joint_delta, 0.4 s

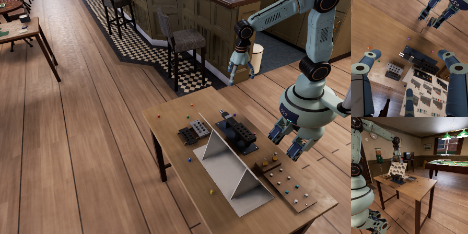R joints 17 1 105 2 66 -108, 386 -117 312, 0 0 -100, 0 100 0, 132, tips 0 -74 147, 64 37 147, -64 37 147. Torso joints 277. Base. Camera 1058 739 1003, -24 -70 -67, -92 39 -8

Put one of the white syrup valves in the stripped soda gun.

R407497552485448569471t500511499i485491499m515491499
